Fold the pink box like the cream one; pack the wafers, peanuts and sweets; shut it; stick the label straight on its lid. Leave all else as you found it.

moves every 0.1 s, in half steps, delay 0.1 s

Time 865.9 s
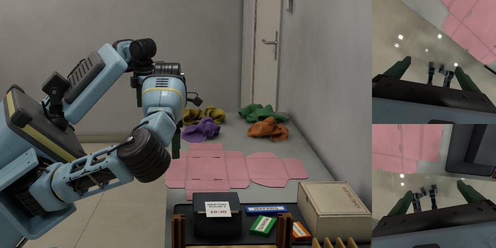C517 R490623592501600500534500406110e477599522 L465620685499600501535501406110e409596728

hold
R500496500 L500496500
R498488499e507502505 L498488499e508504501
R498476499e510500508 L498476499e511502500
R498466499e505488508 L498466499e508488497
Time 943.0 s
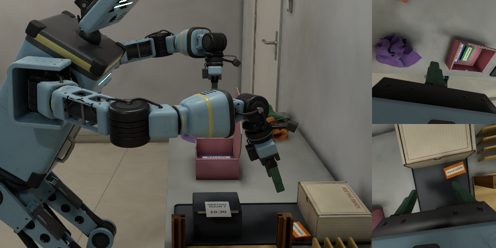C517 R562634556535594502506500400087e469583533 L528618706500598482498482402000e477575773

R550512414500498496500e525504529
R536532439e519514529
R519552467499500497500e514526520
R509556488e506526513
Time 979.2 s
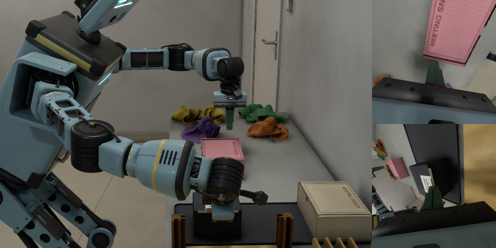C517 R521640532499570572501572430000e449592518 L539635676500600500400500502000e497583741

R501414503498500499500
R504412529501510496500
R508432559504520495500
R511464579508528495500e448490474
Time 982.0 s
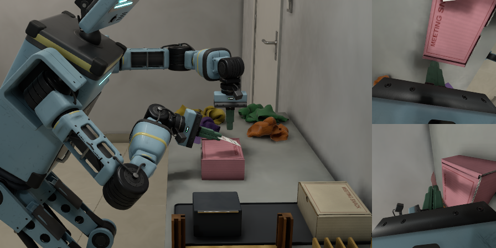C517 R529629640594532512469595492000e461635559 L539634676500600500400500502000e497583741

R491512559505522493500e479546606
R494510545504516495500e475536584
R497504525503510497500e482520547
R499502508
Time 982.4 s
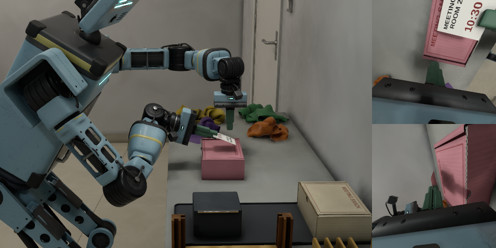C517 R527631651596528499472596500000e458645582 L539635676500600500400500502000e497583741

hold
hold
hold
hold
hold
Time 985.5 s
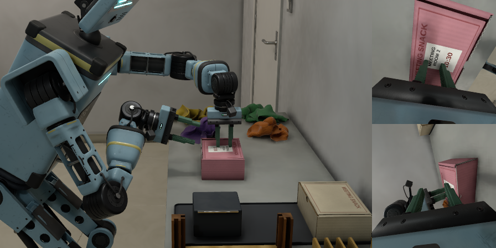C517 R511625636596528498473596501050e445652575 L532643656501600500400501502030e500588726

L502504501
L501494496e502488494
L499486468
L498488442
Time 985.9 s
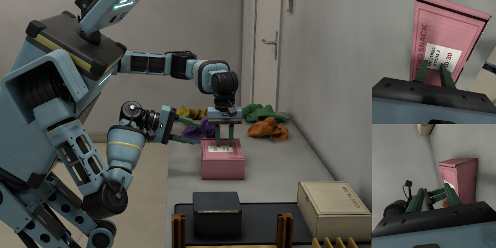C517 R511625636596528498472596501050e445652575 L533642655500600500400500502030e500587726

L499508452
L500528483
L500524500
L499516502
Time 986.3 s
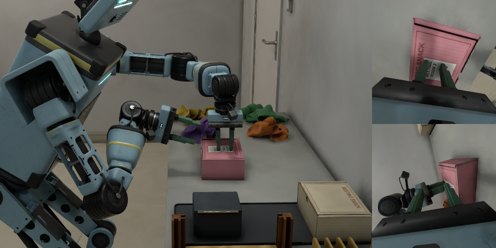C517 R511624636596527498473596501050e445652575 L532643647501600500400501502030e500587718

L501504503
L497494503
L480486503
L463488501
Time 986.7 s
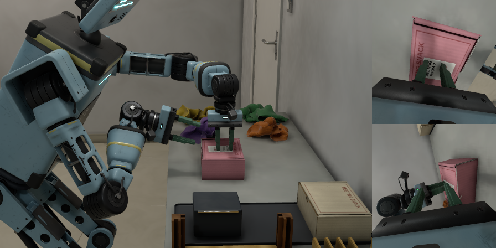C517 R511625636596528498472596501050e445652575 L532642647500600500400500502030e500587718

L470508499
L489528500
L500524500
L500514500
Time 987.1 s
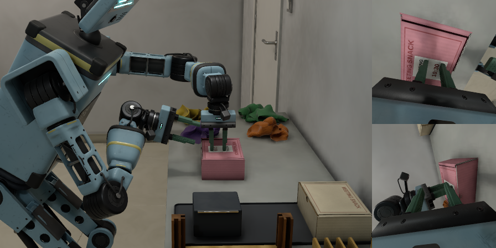C517 R511625636596527498473596501050e445652575 L527643647501600500400501502030e500588720

L500504500e500494500
L500492506
L503486533
L502486558
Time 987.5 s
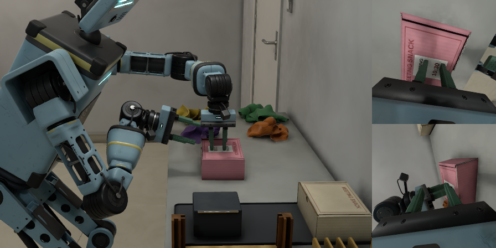C517 R511625636596528498472596501050e445652575 L527642648500600500400500503030e500587721

L500508545
R500500500 L500528517
L500524500
hold
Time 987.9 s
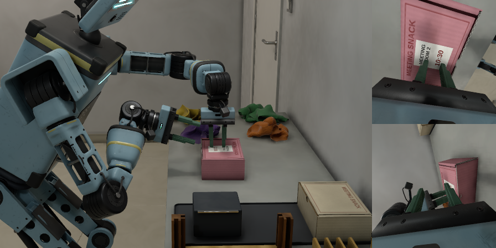C517 R511624636596527498473596501050e445652575 L527643656501600500400501502030e499588728

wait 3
R503502499
R505502498
hold
hold
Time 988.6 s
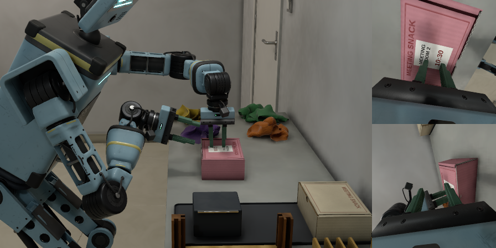C517 R511625636596527498473596501050e445652574 L527643656501600500400501502030e499588729

hold
L500478504501500503521
L501442515e501464515
L499430542
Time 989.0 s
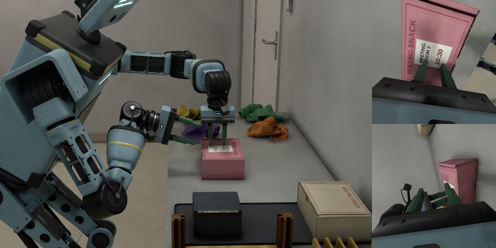C517 R511625636596528498472596501050e445652574 L527640657500600500400500502040e499587729

L493446570
L492458584
L493464587
L493466587
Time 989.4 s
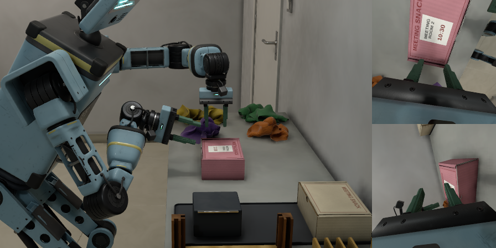C517 R511625636596527498473596501050e445653575 L526629672500600500400500502051e497581741

L494468579e468482569
L496480550
L500494517
hold
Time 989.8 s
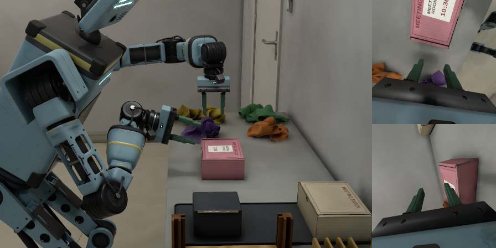C517 R511625636596527498473596501050e445652574 L525623685500600500400500502051e491578754

hold
hold
hold
hold
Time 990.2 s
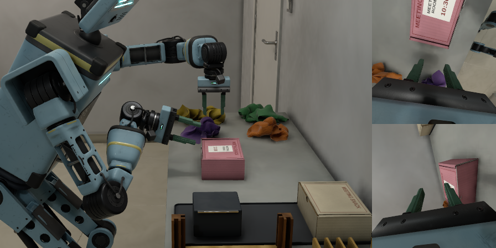C517 R511625636596528498473596501050e445652574 L525623685500600501400500502051e491578754

hold
hold
hold
hold
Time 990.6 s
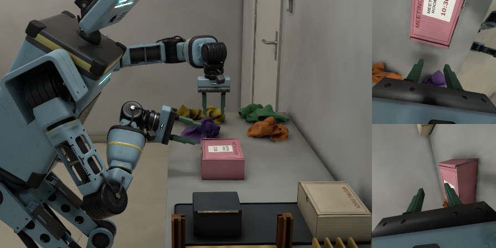C517 R511625636596527498473596501050e445652574 L525623685500600501400500502051e491578754

hold
hold
hold
hold
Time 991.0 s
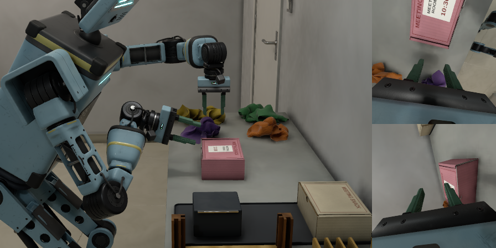C517 R511625636596527498473596501050e445652574 L525623685500600501400500502051e491578754

done
